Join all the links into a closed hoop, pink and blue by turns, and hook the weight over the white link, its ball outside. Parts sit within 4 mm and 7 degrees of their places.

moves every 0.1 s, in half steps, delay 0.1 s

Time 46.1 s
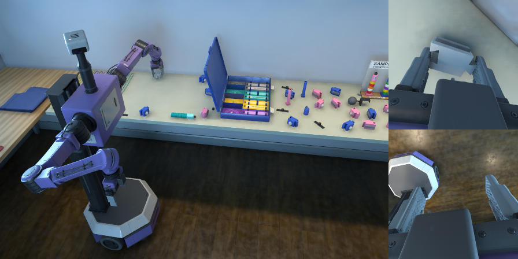C541 R406766457500600500482500402094e326739459 L407820793494598519596500530065e401720713

L496502491
hold
hold
hold
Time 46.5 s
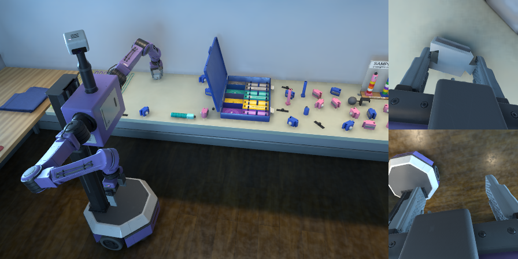C541 R406766458500600500482500402094e326739459 L406820792494598519596500530065e402720712

L500500500500500500519
hold
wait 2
L502494499
L502470495500502500500
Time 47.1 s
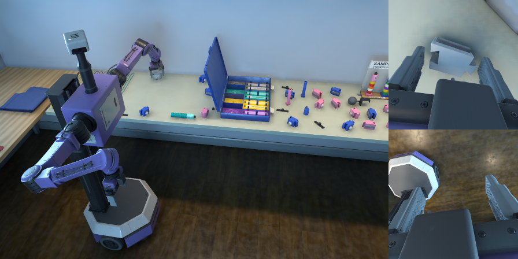C541 R406766458500600500482500402094e326739459 L406820792494598519596500530084e402720712

L504446490500508500500
L502440488497536499500
L501452491493568499500
L498470494489592500500e464478508
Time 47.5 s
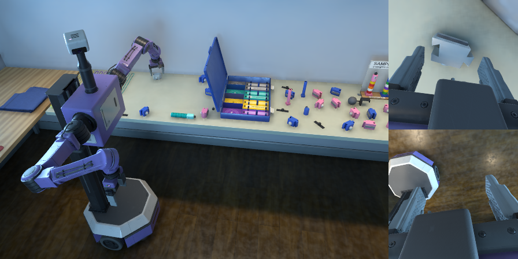C541 R406766457500600500482500402094e326739459 L407813791497598519598500519084e401712710

L497482497486604503500e472496511
L495488498487608505500e483508511
L497486497487612505500e489514511
L496486495490612506500e497516508
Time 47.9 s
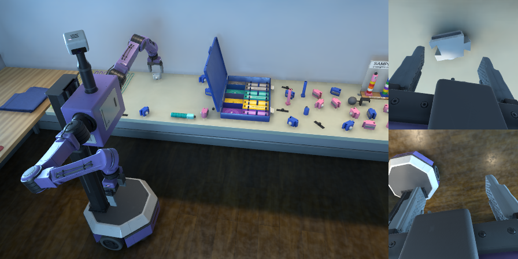C541 R406766458500600500482500402094e326739459 L406809790504599511593500462084e397712712

L495486498490612508500e495518509
L493486499493608509500e494516511
L492488501494604511500e496514506
L491490499496590510500e502512506
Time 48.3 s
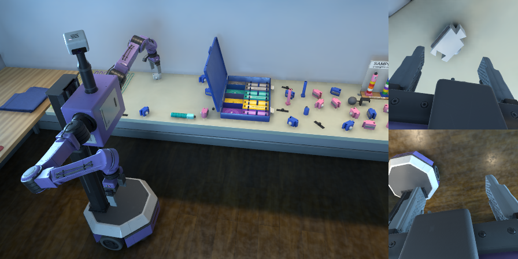C541 R406766458500600500482500402094e326739459 L406807790504600503552500415084e396715713

L493490499497572508500
L497494499498546505500
hold
hold
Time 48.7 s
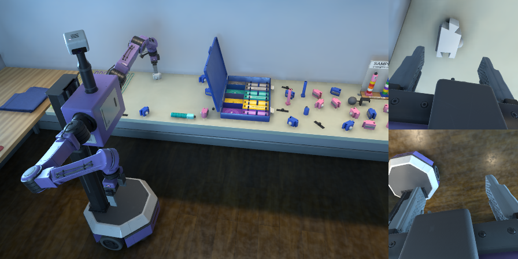C541 R406766458500600500482500402094e326739459 L405805790501600500516500401084e396716714

hold
hold
L499526509500500500466
L500550515
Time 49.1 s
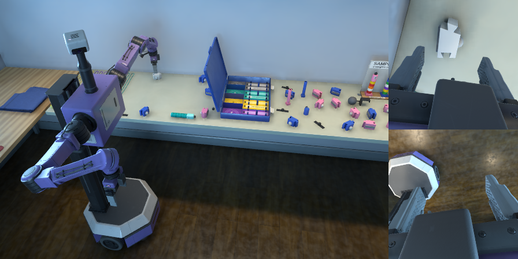C541 R406766457500600500482500402094e326739459 L405806790500600500514500401082e396717714

L499570518
L499570513
L499550507
hold
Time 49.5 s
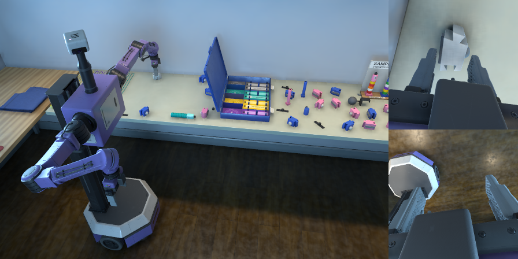C541 R406766458500600500482500402094e326739459 L405817792500600499514499401050e393726717

hold
L502500499
hold
hold
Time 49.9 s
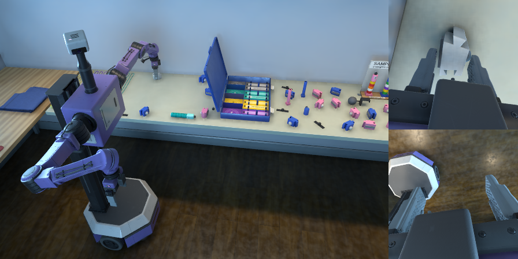C541 R406766457500600500482500402094e326739459 L405818792500600500514500401050e393727717

L500500500500500500460
L500500500500500500460
L500500500500500500460
L500500500500500500490
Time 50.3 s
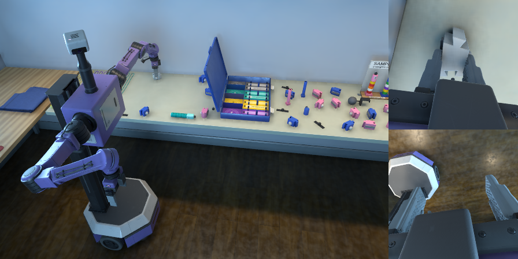C541 R406766458500600500482500402094e326739459 L405818792500600500514500401034e393727717

L500484500500500500490
L500456500500500500490
L497426486500492500500
L489406461500478500500
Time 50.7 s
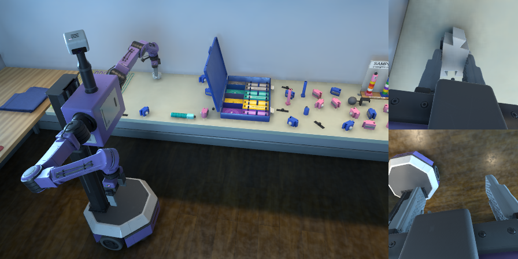C541 R406766458500600500482500402094e326739459 L405813792500600500515500401034e394723716

L476414424500456500500
L465438387500434500500
L456466358498418501500
L451482345498410501500
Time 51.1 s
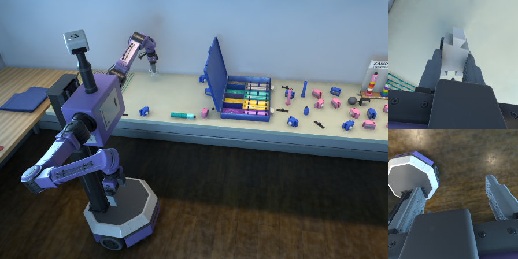C541 R406766457500600500482500402094e326739459 L400801777501600501544501410034e401702705

L449490342498408501500e537416405
L450490343498410501500e534428407
L455492356498418501500e528444415
L464492379498430501500
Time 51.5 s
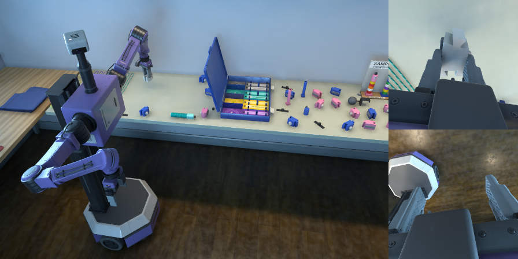C541 R406766458500600500482500402094e326739459 L393799752500600501582500443034e406689690

L474496414498450501500
L485498452
L494500479498488501500
L498502494
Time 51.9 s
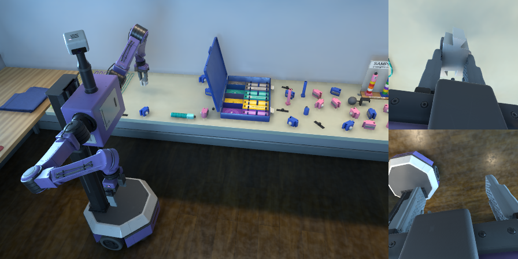C541 R406766457500600500482500402094e326739459 L389799741500600501593500462034e408685683

hold
hold
L500524500
L500546500
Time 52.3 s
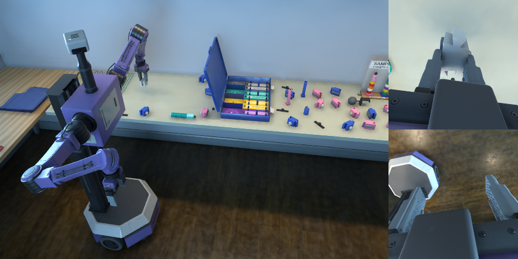C541 R406766457500600500482500402094e326739459 L389799741500600500593500463034e408686684

L500564500
L501568502
L499564503
L500558500
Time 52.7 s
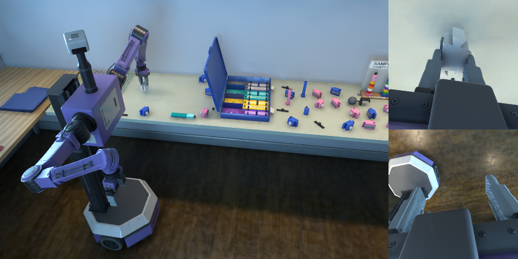C541 R406766458500600500482500402094e326739459 L389810741500600500593500462034e407690691

L500548500
L499540498
L500526500
L500512500
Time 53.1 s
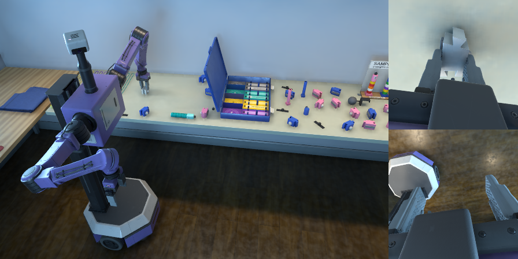C541 R406766458500600500482500402094e326739459 L389818741500600500593500463034e406694695

hold
hold
hold
L500500500500500500515
hold
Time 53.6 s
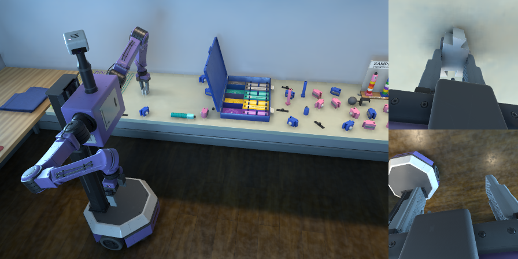C541 R406766458500600500482500402094e326739459 L389818741500600500593500462037e406694695

hold
L500500500
L498484501
L498452501e510478470
L477434518500516500500e498472473
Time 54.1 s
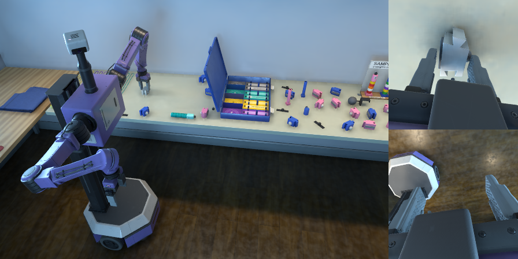C541 R406766458500600500482500402094e326739459 L389817741500600500593500462049e406693694

L439436542500542500500e474482500
L400456568498570501500e465510536
L372476590498588501500e462536561
L361490599498596501500e470562575
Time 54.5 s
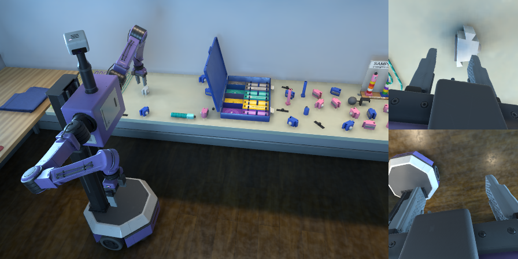C541 R406767457500600500482500402094e326739459 L379807748500600500581500441049e402692697

L357496601500600500500e467580580
L357496601500602500500e461592580
L357496601503602501500e454606579
L357496601503600501500e446618574
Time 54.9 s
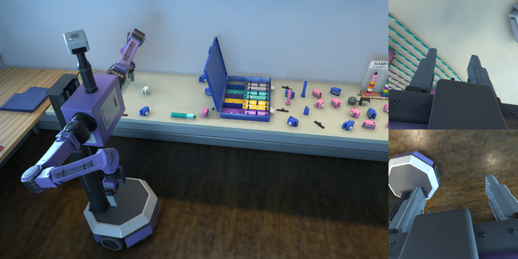C541 R406766458500600500482500402094e326739459 L356806764501600499536499407049e395707710

L359498600503598501500e435638569
L373498592503592501500e426644558
L393500577503578501500e424636541
L424500552502556499500
